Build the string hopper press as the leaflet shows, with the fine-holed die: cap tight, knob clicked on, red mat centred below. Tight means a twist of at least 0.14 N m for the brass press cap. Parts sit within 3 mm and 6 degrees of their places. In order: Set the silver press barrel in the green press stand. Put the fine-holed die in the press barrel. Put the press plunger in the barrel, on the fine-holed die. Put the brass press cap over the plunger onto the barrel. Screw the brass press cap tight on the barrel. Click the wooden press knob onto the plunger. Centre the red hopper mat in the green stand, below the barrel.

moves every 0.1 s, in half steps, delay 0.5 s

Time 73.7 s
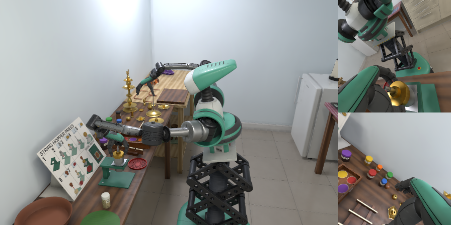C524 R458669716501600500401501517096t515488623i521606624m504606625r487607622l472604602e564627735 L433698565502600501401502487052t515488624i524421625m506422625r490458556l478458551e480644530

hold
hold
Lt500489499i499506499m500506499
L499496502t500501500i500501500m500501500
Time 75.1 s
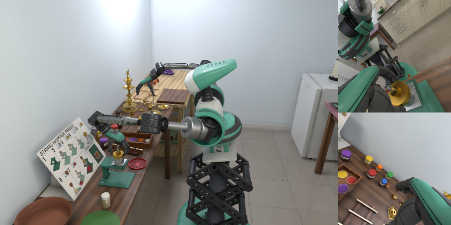C524 R458670716501600500401501517096t515488623i521606624m504606625r487607622l472604602e564627735 L433698566502600500402502479066t515495624i524413625m507414626r490458557l478459552e480638533

L500496497502388501500
L500498497502388501500e586506426
L501498498502392501500r500500502l500500502
L501498498503398503500t500499500
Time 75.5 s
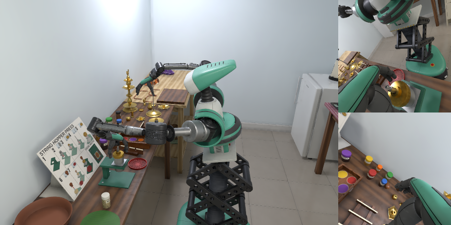C524 R458669716501600500401501517096t515488623i521606624m504606625r487607622l472604602e564628735 L433698565501600500440501420079t515500624i524407625m507406625r490459562l478461556e489643515

L501500498502404504500
L502500501502410501500
L502500501500410500500e522518484
L502500501500410500500
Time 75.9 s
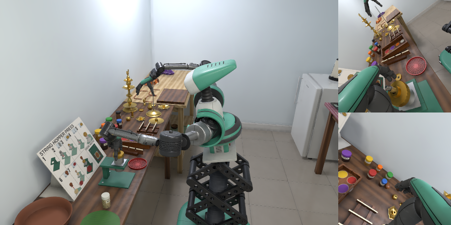C524 R458669716501600500401501517096t515488623i521606624m504606625r487607622l472604602e564627735 L432697565501600500519500402079t515500624i524407625m507406625r490460565l478461558e505645499

L501500498500408500500
L501498498500402500500
L500500500499396502500
L500500500497392500500
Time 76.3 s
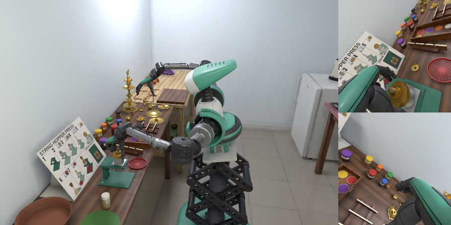C524 R458669716501600500401501517096t515488623i521606624m504606625r487607622l472604602e564627735 L433698565499600500578501437078t515500624i524407625m507406625r490460566l478461559e514649494

L500500500498390499500
L502500501498388499500
L503500500498388499500e427462585
L503500500498388499500
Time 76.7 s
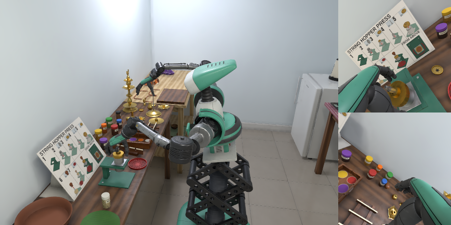C524 R458669716501600500401501517096t515488623i521606624m504606625r487607622l472604602e564627735 L433698564499600499599502515078t515500624i524407625m507406625r490460566l478461559e509646497

L503500503497388497500e441478589
L505502504498388496500e452474588
L503498503498390499500e466474579
L502496501498408499500e477480563
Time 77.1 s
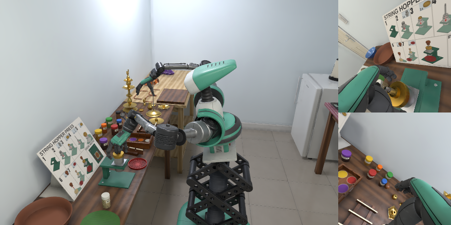C524 R458669716501600500401501517096t515488623i521606624m504606625r487607622l472604602e564628735 L433697564499600499556501583078t515500624i524407625m507406625r490460566l478461559e494638512

L502498501498430499500e487488542
L500498500500460500500
hold
hold
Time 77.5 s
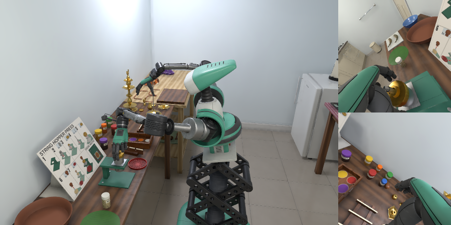C524 R458669716501600500401501517096t515488623i521606624m504606625r487607622l472604602e564628735 L433698565501600498486502599078t515500624i524407625m507406625r490460566l478461559e484633529

L502500501
L502500501500500500500t500497500i500502500m500502500
Lt500494500i500506500m500505500
Lt500494500m500506500
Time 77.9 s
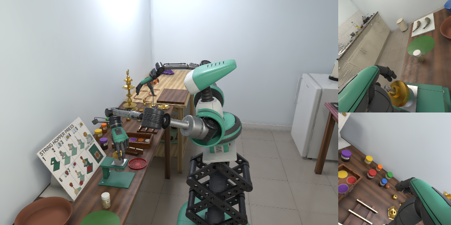C524 R458669716501600500401501517096t515488623i521606624m504606625r487607622l472604602e564627735 L433698565501600498454503589078t515500624i524407625m507406625r490460566l478461559e482631535

Lt500494500i500506500m500505500
Lt500494500i500506500m500505500
Lt500495500i500506500m500505500
Lt500495500i500506500m500505500
Lt500496500i500505500m500505500
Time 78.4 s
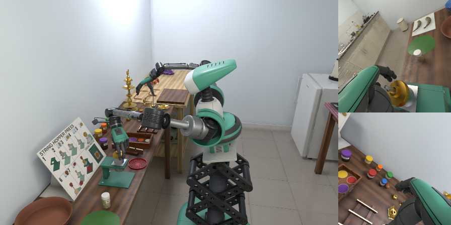C524 R458669716501600500401501517096t515488623i521606624m504606625r487607622l472604602e564627735 L433698565501600498454503589069t515495624i524412625m507410625r490460566l478461559e482632535

Lt500501500i499500500m500505500
Lt500501500m500505500
Lt500499500i499500500m500499500
Lt501491500i500505500m500502500r500500499
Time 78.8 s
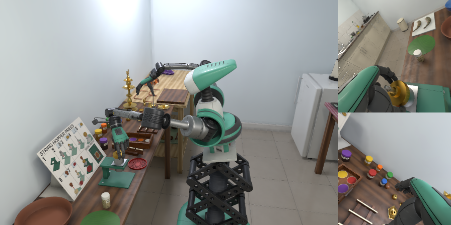C524 R458669716501600500401501517096t515488623i521606624m504606625r487607622l472604602e564627735 L433698565502600498454503589057t515489624i524418625m507416625r490460566l478461559e482632535

Lt501483499i500509500m500506499r500500497l501500498
Lt501477497i499512499m499511498
L500500500500502500500r500500497l501499497
L500500497500518500500t501477496i499513498m500511497r500500497
L501500498500538500500l501500498
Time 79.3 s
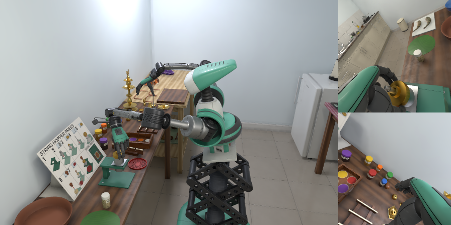C524 R458669716501600500401501517096t515488623i521606624m504606625r487607622l472604602e564627735 L433698565501600498454503589055t515489624i523418625m507419625r490460566l478461559e482632535

L500502497500566500500m500510498r500500497l500500498
L500502497500590500500e528482458
L500500497500600500500m500510498r499500497l500500498
L498502496500602500500e542492439
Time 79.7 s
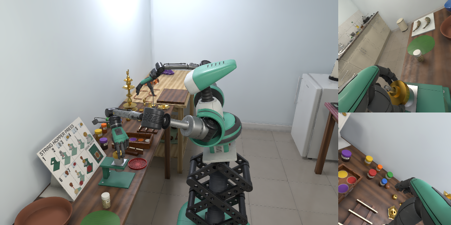C524 R458669716501600500401501517096t515488623i521606624m504606625r487607622l472604602e564627735 L433698565501600498463503593052t515487624i524419625m506421625r491460562l479460556e482631535

L498502499498602499500r500499497l500499498
L498502499498602499500e549542413
L497502500500602500500e554566407
L498500499502602501500t504477497r499499499l500499499
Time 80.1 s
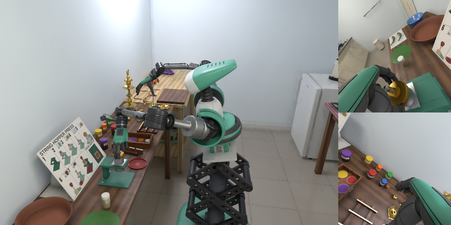C524 R458669716501600500401501517096t515488623i521606624m504606625r487607622l472604602e564627735 L433698565500600498519502598052t514487624i524420625m506421625r490460560l479460554e488628526

L497500500500602500500
L497500500500602500500
L499500502500600500500t503477496i498512499r500498499
L499500502500596500500
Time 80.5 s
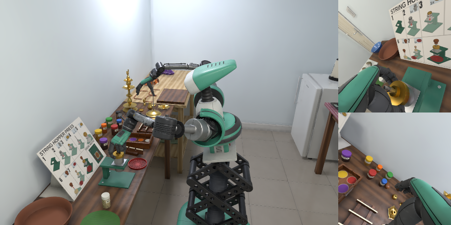C524 R458669716501600500401501517096t515488623i521606624m504606625r487607622l472604602e564628735 L433698564499600498587502549052t513487624i524420625m506421625r490459557l478459552e498635508

L497500503502592501500e523516488
L497500503502590501500
L499500502500590500500
Re500500500 L500500503500592500500e470508513
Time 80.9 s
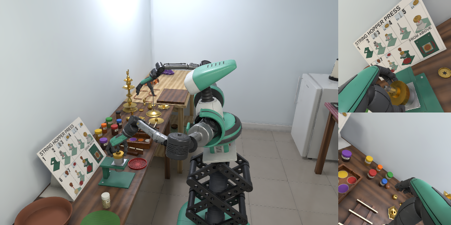C524 R458669716501600500401501517096t515488623i521606624m504606625r487607622l472604602e564628735 L433698564499600499599501485052t515488624i524420625m506421625r490458556l478458551e512647495

L500500503500596500500
L502500504500600500500
L502500504500602500500
L502500504500604500500
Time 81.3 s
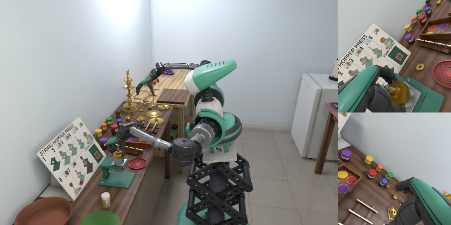C524 R458669716501600500401501517096t515488623i521606624m504606625r487607622l472604602e564628735 L432698565499600500567501426052t515488624i523420625m506422625r490457556l478458551e513649494

L502500504500604500500e424488569
L503500503500604500500t500477496
L503500503498604499500
L504500501497604500500e443490581
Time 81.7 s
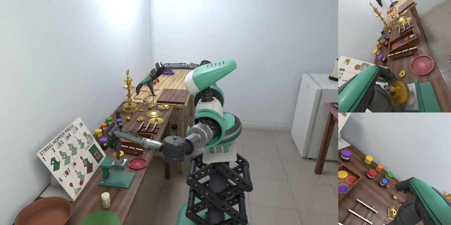C524 R458669716501600500401501517096t515488623i521606624m504606625r487607622l472604602e564628735 L432698565500600501490501400052t516488624i523420626m506422625r490457556l478458551e502649501

L504500501497604500500
L504502501497602500500e467482569
L503502500497596500500e478456565
L501500498497578500500e490444555
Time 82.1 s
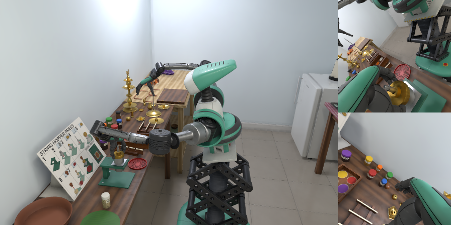C524 R458669716501600500401501517096t515488623i521606624m504606625r487607622l472604602e564628735 L433698565501600501430502429052t516488624i523420626m506422625r490457556l478458551e487648517

L501500498497558500500
L501500498497532500500e500480516
L501500498499512502500t499476496m500508498
hold
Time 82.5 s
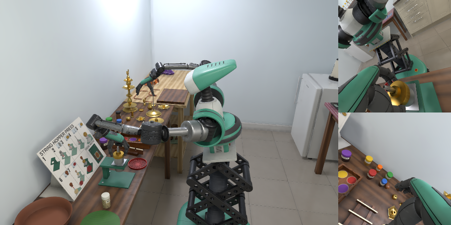C524 R458669716501600500401501517096t515488623i521606624m504606625r487607622l472604602e564628735 L433698565502600501400502496052t516488624i523420626m506422625r490457556l478458551e479643532

hold
L500498500t499482498i499509499m500506499
L500496500t500494500i500503500m500502500
Lt500501500i500499500m500499500
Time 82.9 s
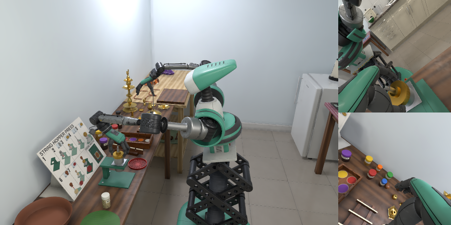C524 R458669716501600500401501517096t515488623i521606624m504606625r487607622l472604602e564627735 L433698565503600500403503523052t516488624i523420626m506422625r490457556l478458551e479638536

L501498498499496502500t500501500i500499500
L500498500499476502500t500502500i500498500m500498500
L500498500499452502500t500502500i500498500m500498500
L498500499500424500500t500505500i500495500m500494500r500501501l500501501e508508470
L497500497500400500500t500509500i500490500m500489500r500501502l500500503
L497498497500390500500i500491500m500489500r500502506l500501503e534520424
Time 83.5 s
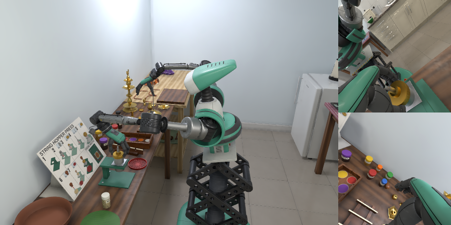C524 R458669716501600500401501517096t515488623i521606624m504606625r487607622l472604602e564627735 L433698565502600500403502522056t516490624i524418626m506420625r490457556l478458551e479638536

L500498497502388501500r500501504l501502506
Re500500500 L500500497502388501500r500501507e560528404
L500496497502390501500r500501505l500500503
L500498497502388501500r500501503l500500502
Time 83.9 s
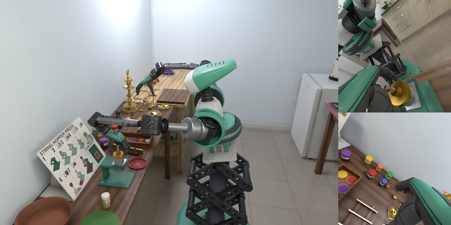C524 R458669716501600500401501517096t515488623i521606624m504606625r487607622l472604602e564628735 L433698566502600500402502480063t516493624i524415626m506416625r490457556l478459552e481639530

L501498498502388501500r500500502e583510426
L501498498502394501500r500500501
L501498498502398501500l501500501
L501502498502402501500
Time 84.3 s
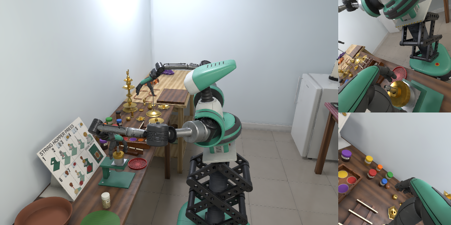C524 R458669716501600500401501517096t515488623i521606624m504606625r487607622l472604602e564628735 L432698565501600500458500409078t515500624i524407626m506407625r490459564l478461558e493644510

L500500500500408503500
L502500501500412503500
L503500500502412501500e510508495
L501498498500410500500e490504502
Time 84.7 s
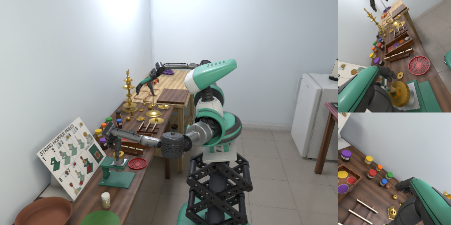C524 R459669716501600500401501517096t515488623i521606624m504606625r487607622l472604602e564627735 L433698565501600500537500407078t515500624i524407626m506407625r490460566l478461559e509647497

L501500498500404500500
L500500500499398502500
L502500501497394500500
L502500501498390499500
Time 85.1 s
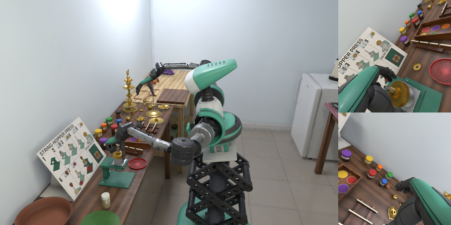C524 R458669716501600500401501517096t515488623i521606624m504606625r487607622l472604602e564627735 L433698565499600500587501451078t515500624i524407626m506407625r490460566l479461559e515649493

L502502501498388499500e422454575
L502500501498388499500
L502498501498388499500e431472588
L503502503498388499500e442474588
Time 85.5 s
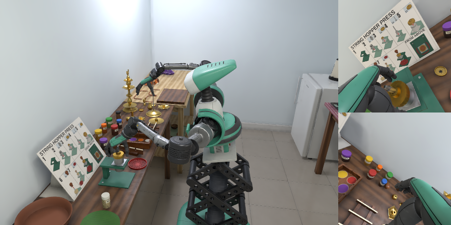C524 R458669716501600500401501517096t515488623i521606624m504606625r487607622l472604602e564628735 L433698564499600499597502523078t515500624i524407626m506407625r490460566l479461560e505645499

L504502501497388497500e455470585
L503500503500390497500e467472577
L503498503500406500500e479478561
L502498501498428499500
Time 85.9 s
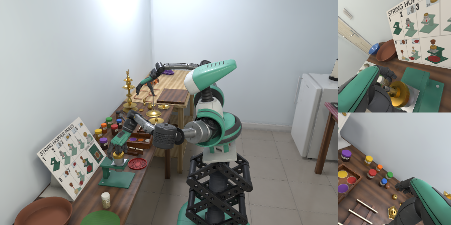C524 R458669716501600500401501517096t515488623i521606624m504606625r487607622l472604602e564628735 L433698564499600499557502582078t515500624i524407626m506407625r490460566l479461560e490638516

L500496500500458500500
hold
L500500500501498498500
hold
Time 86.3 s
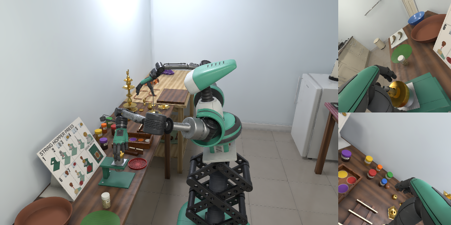C524 R458670716501600500401501517096t515488623i521606624m504606625r487607622l472604602e564628735 L434699565501600498472502596078t516500624i524407626m506407625r490460566l479461560e483632532

hold
Lt499499500m500501500
Lt499495500i500504500m500505500
hold
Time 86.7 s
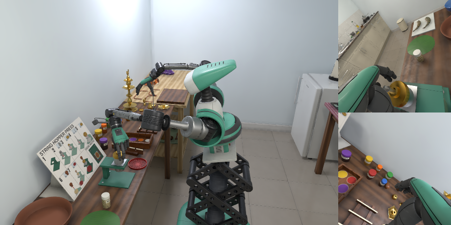C524 R458669716501600500401501517096t515488623i521606624m504606625r487607622l472604602e564628735 L433698565501600498454503589078t516500624i524407626m506407625r490460566l479461560e481633534

Lt500495500m500505500
Lt500495500i500504500m500505500
Lm500505500
Lt500496500i500504500m500505500
Lt500496500i500504500m500505500
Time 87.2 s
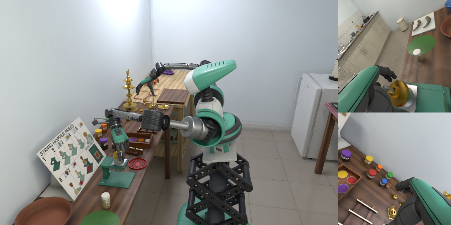C524 R458669716501600500401501517096t515488623i521606624m504606625r487607622l472604602e564628735 L433698565502600498454503589073t515498624i524409626m506410625r490460566l479461560e481633535

Lt500496500i500504500m500505500
Lt500496500i500504500m500505500
Lt500501500i500505500m501500500
hold
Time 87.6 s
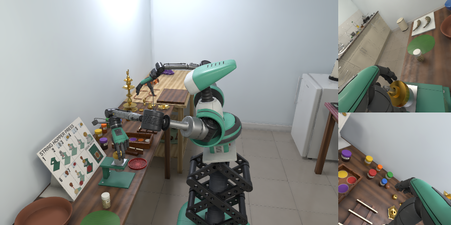C524 R458669716501600500401501517096t515488623i521606624m504606625r487607622l472604602e564628735 L433698565502600498454503589061t515492624i524414626m506416625r490460566l479461560e481633535

Lt500499500i500500499m500501500
Lt501491500i500503500m499505499r500500499l500500499
Lt501485499i499506499m499508498r500500497l500500497
Lt501483498i499508499m500509498
Li499508499r500500497
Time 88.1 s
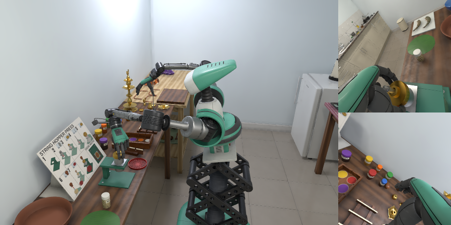C524 R458669716501600500401501517096t515488623i521606624m504606625r487607622l472604602e564628735 L433698565502600498454503589057t515491624i524419626m507419626r490460566l479461560e481633534

L501500498500516500500t500484498i499509499m500510498r500500497l501499498
L501500498500536500500l501499498
L501500498499564502500m500509498r500500497l501499498e518482476
L500500497500588500500r500500497l500500498
L500500497500598500500e536484446
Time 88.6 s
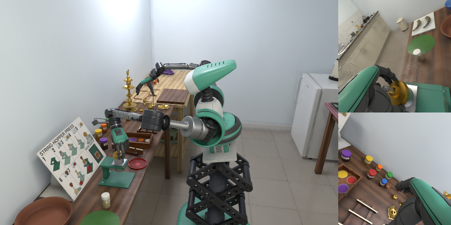C524 R458669716501600500401501517096t515488623i521606624m504606625r487607622l472604602e564628735 L433699565502600498455503589053t515488624i524420625m506420625r490460563l479461557e481633534

L500500497500602500500r500499497l500500498
L498500499500602500500
L498502499500602500500
L500502500500602500500r499499499l500499499e557558409
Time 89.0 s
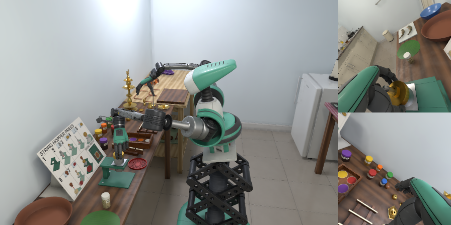C524 R458669716501600500401501517096t515488623i521606624m504606625r487607622l472604602e564627735 L433699565501600498498502600053t515489624i524420625m506421625r490460560l479460554e485631529

L500500500500602500500
L498500499500602500500
L499500502500602500500t501483498r500499499l500499499
L499500502500600500500
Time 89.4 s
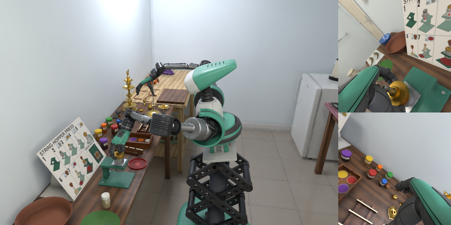C524 R458669716501600500401501517096t515488623i521606624m504606625r487607622l472604602e564628735 L433699565499600498575502566053t514489624i523420625m506421625r490459557l479460552e495632513

L500500500501596498500
L500500500503594500500
L499498502502592501500e511508496
L499498502500590500500
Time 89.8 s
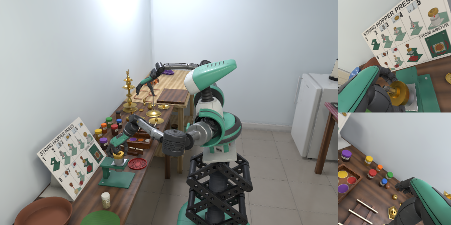C524 R458669716501600500401501517096t515488623i521606624m504606625r487607622l472604602e564628735 L433699565499600498600501505053t514489624i523420625m506421625r490458556l478458551e508645497

L499498502500590500500
L499498502500594500500
L500498503500598500500
L500498503500602500500
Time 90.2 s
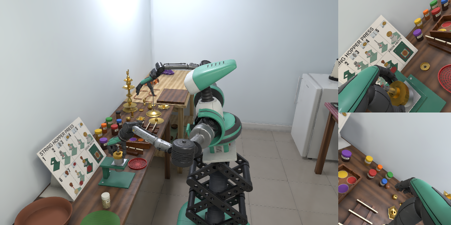C524 R458669716501600500401501517096t515488623i521606624m504606625r487607622l472604602e564628735 L433699565499600500574501432053t514489624i523421625m506421625r490458556l478458551e514650493

L500500503500604500500
L502500504500604500500e423494568
L503500503498604499500
L503500503498606499500t498483498m500508499r500499500e432494581
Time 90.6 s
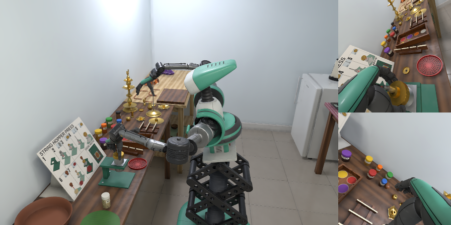C524 R458669716501600500401501517096t515488623i521606624m504606625r487607622l472604602e564628735 L433699565500600501512501401053t515489624i524421625m506421625r490458556l478458551e506649498

L503500503498606499500e439488585
L503500503497604500500
L504500501497604500500e462488571
L503500500496602499500e476466567
